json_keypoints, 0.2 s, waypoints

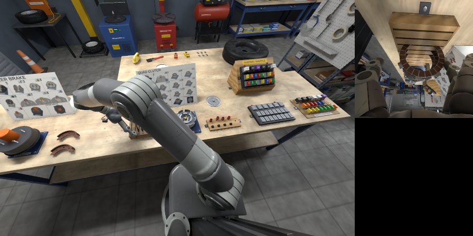R 437 400 114, 7 -57 -82, 99 13 0, 151, tips 0 -88 176, 30 122 159, 0 87 178, -30 125 157. Camera 13 154 745, 58 -2 -82, -4 -100 0
{"arm": {"points": [428.3, 467.8, 212.1, 352.3, 388.6, 113.7, 522.2, 410.7, 113.8], "thumb": [0.0, -87.7, 175.8], "index": [30.3, 122.3, 159.2], "middle": [0.0, 86.9, 177.8], "ring": [-30.3, 124.5, 157.2]}}

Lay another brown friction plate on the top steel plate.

{"arm": {"points": [436.6, 469.1, 202.4, 361.3, 390.1, 103.9, 529.5, 412.2, 103.8], "thumb": [0.0, -87.5, 175.9], "index": [30.3, 125.4, 156.2], "middle": [0.0, 85.8, 178.2], "ring": [-30.3, 124.5, 157.4]}}
